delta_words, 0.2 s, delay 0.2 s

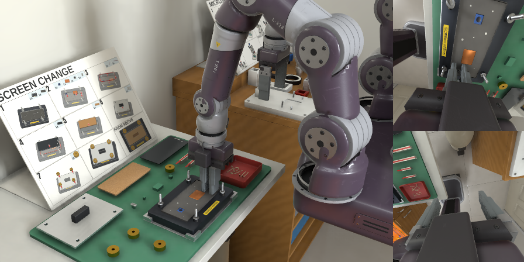R 216 506 1210, 0 100 0, 54 0 84, 94. L 37 637 924, 0 100 0, -85 0 53, 12. Base. Camera 682, 0 47 88, 100 -1 0

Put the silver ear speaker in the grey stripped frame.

L left 25 up 33 near 7 tipaway 0 B500500500
